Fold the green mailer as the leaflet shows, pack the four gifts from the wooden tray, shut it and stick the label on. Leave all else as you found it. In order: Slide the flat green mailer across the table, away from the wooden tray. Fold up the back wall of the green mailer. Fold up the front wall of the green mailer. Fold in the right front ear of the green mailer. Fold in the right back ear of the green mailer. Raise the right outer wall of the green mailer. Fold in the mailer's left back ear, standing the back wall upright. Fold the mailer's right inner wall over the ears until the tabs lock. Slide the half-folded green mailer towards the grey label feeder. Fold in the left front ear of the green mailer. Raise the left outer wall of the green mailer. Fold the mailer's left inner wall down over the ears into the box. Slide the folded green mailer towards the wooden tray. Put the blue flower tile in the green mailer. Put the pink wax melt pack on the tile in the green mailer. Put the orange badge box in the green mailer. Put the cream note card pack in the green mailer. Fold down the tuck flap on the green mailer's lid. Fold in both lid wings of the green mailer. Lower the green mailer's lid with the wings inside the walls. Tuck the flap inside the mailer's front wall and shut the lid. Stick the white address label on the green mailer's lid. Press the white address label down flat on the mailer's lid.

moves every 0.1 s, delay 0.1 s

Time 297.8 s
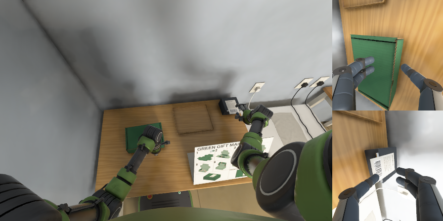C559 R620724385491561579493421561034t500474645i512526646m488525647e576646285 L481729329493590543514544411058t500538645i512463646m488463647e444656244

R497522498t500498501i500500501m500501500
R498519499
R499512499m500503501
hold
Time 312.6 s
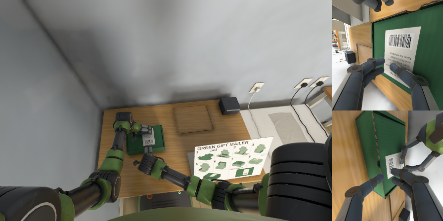C559 R473727318487564576490423563015t500484645i512515646m488515647e554656253 L470730348569572506428570494010t500513645i512486646m488486646e443653263

Lt500529505
hold
Lt500530505
hold
R499501502 Lt500531504
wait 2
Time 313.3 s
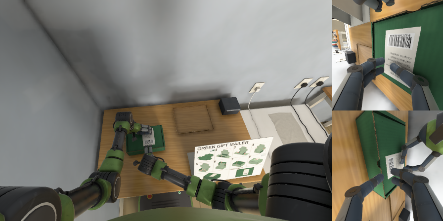C559 R473727318487564576490423563015t500484645i512515646m488515647e554656253 L470730348569572506429570494011t500514645i512486646m488486646e443653263

Lt500531504
Lt500531505
Lt500532505
R500502499
R500511492502500500500 L499505498
R501521485505501500500 L499502498
R502528483506501501500 L498502498t500532504
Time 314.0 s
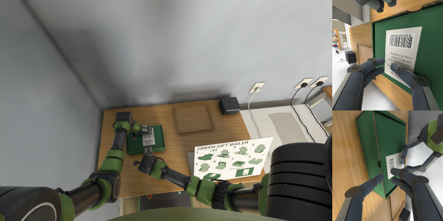C559 R473728318487564576490423563015t500484645i512515646m488515647e554656253 L470730348569572506429570494012t500515645i512486646m488486646e443653263

R502531486505501501500
R501531493503501501500
R499529501 Lt500527503
R498522508 Lt500526503
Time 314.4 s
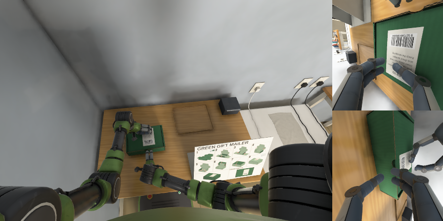C559 R474736313488559580491419559015t500484645i512515646m488515647e553656253 L470729348570571506429570494017t500519646i512486646m488486646e443653262

R497515511 Lt500525503
R498508508 Lt500524503
Lt500523503
hold
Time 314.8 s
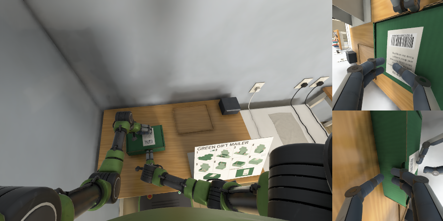C559 R474743315488559580492419558015t500484645i512515646m488515647e549656254 L470729348570571506429570494017t500519646i512486646m488486646e443653262

Lt500522503
Lt500521503
Lt500520503
L498505495
L499504491t500519503
L500504486t500518503
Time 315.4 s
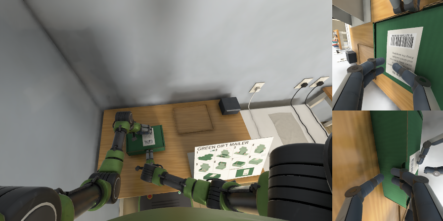C559 R474744315488559580492419558015t500484645i512515646m488515647e549656254 L470729347570572507429570494017t500519646i512486646m488486646e443653262

L501503483t500517503
L502504480t500515503
Rm500501500 L503504480t500514503
L503504481t500513503
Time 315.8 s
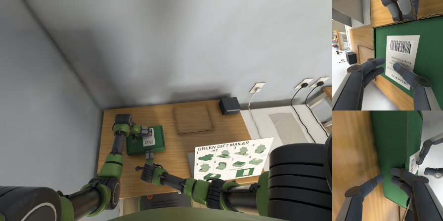C559 R474744315488559580492419558014t500484645i512515646m488515647e550656254 L471728343569572507428570495018t500521647i512486646m488486646e443654257

L503504481t500511502
L503504481t500510502
L503503481t500508502
L503503481t500507502
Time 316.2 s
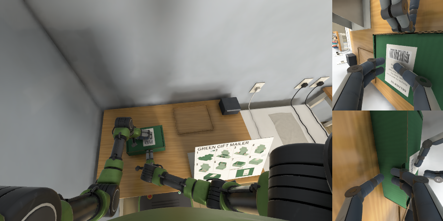C559 R474744315488559580492419558014t500484645i512515646m488515647e550656254 L471729338569572507428569494019t500521647i512486646m488486646e443655252

L503503482t500506502
L503503482t500505501
Ri500501501 L503503483t500504501
L503503482t500503501
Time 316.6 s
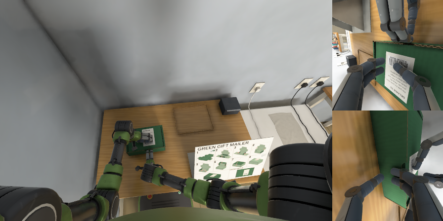C559 R474744315488559580492419558014t500484645i512515646m488515647e550656254 L472729333569572507428569494018t500521647i512486646m488486646e443656247

L503502483t500503501
L503502486t500502501
L502502490
Lt500501500
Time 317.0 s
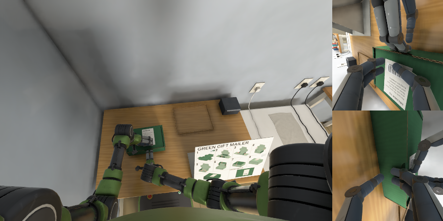C559 R474744315488559580492419558014t500484645i512515647m488515647e550656254 L473729329569572506428569494017t500519647i512486646m488486646e443656243

Lt500501500
Lt500501500
Ri500501500 Lt500501500
Lt500500499
hold
Lt500499500
L500501501
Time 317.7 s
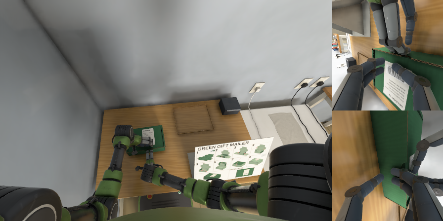C559 R474744315488559580492419558015t500484645i512515646m488515647e550656254 L473730328569572506428570494015t500518646i512486646m488486646e443656242

L499502502t500499500
L499503503t500499500
L500503504
L500502506
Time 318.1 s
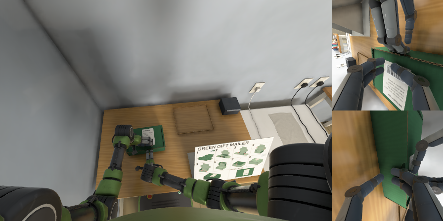C559 R474744315488559580492419558015t500484645i512515646m488515647e550656254 L473730328569572506428570494012t500515645i512486646m488486646e443656243

L499501509
L499500512t500503501
L498499513t500504501
L499499509
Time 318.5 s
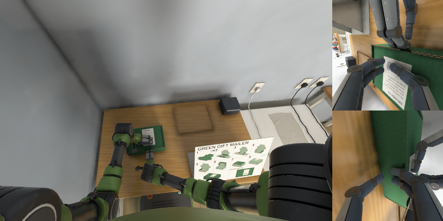C559 R474744315488559580492419558015t500484645i512515646m488515647e550656254 L472731332569572506428570494010t500513645i512486646m488486646e443656246

Lt500505501
hold
L500500500
Lt500505502
hold
L500501500
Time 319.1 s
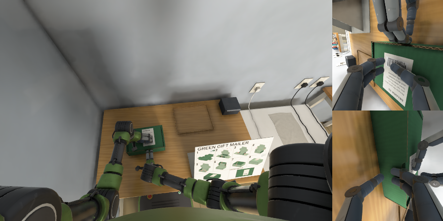C559 R474744315488559580492419558015t500484645i512515646m488515647e550656254 L472730333569572506428570494012t500515645i512486646m488486646e443655248

L500503500t500505502
L500505498
L501505494t500506502
L502505489t500507502
L503504484t500509502
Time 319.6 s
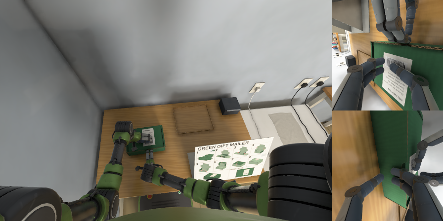C559 R474744315488559580492419558015t500484645i512515646m488515647e550656254 L472731333569572506428570494010t500513645i512486646m488486646e444656248

L503504484t500510503
hold
Lt500511504
Lt500512504
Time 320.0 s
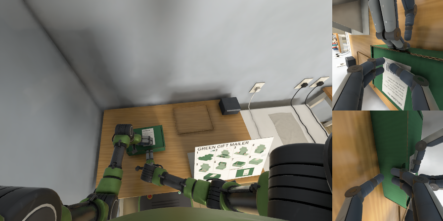C559 R474744315488559580492419558015t500484645i512515646m488515647e550656254 L472731330569572507428569494010t500512644i512486646m488486646e443656244

Lt500513504
Lt500513504
R501499498t500495500i500505500m500505500 L501502496t500518503i500495500m500495500
R503492491t500487500i500516500m500515499 L501494496t500529502i500487500m500487500
R507482484t500485500i500521500m500516500 L499484496t500536501i500484500m500484500
R514467483i500514500m500512500 L491473496499499502500t500536500
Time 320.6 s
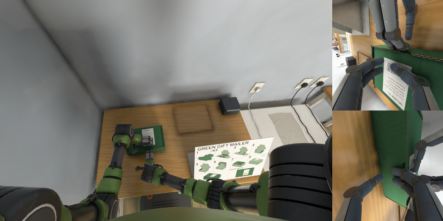C559 R474743315488559580492419558023t500479645i512520646m488519646e550656254 L472730330569572506428570494018t500517645i512482646m488482646e443656244

R521455486i500505500 L481467497499498503500t500530499
R526448490i500499500 L469465499499496505500t500519498
R529445492 L460465500499495506500t500493500
R531444493 L454466500499495507500t500482501
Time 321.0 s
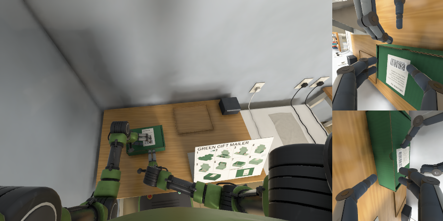C559 R479733310488559580492419558047t500468645i512533647m488531646e563655249 L469722329568573507427568493064t500551645i512470646m488470646e443656241

R529446494 L451466500499495508500t500481501
R521461495 L450467500498495508500t500488500
L450467500498494508500
L450467501499494508500
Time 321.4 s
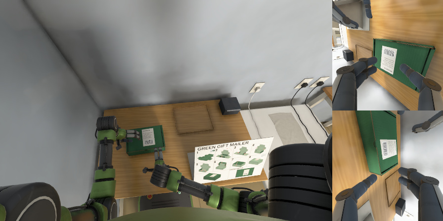C559 R489713308488559580492419559046t500468645i512532647m488531646e575653245 L451709329560579510422561487049t500535645i512469646m488469646e443656241

L453469501499494508500
L466478500
hold
hold
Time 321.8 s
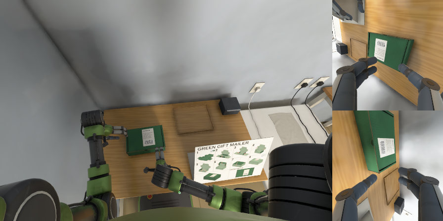C559 R490711308488559580492419558046t500468645i512532647m488531646e576653245 L435699330552584513418554480047t500533645i512469646m488469646e443656244

hold
hold
hold
hold
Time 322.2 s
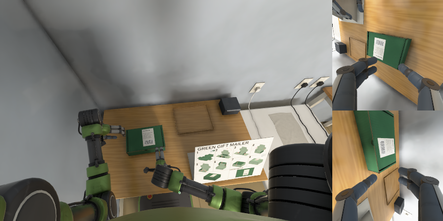C559 R490711308488559580492419558046t500468645i512532647m488531646e576653245 L434698330552585513418553480047t500533645i512469646m488469646e442656244

R501499498
hold
hold
hold
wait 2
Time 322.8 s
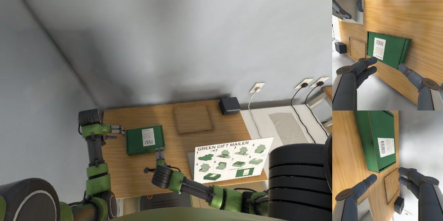C559 R490711307488559580492419558046t500468645i512532647m488531646e576653245 L434699330552585513418553480047t500533645i512469646m488469646e442656244

hold
hold
hold
hold
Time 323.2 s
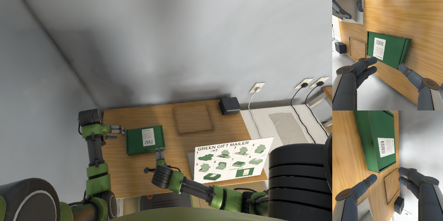C559 R490711307488559580492419558046t500468645i512532647m488531646e576653245 L434699330552585513418553480047t500533645i512469646m488469646e442656244

hold
hold
hold
hold
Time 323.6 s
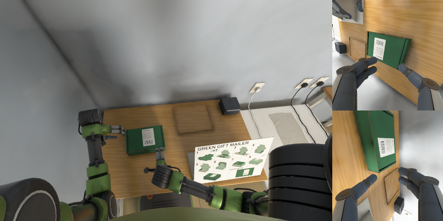C559 R490711307488559580492419558046t500468645i512532647m488531646e576653245 L434699330552585513418553480047t500533645i512469646m488469646e442656244

done
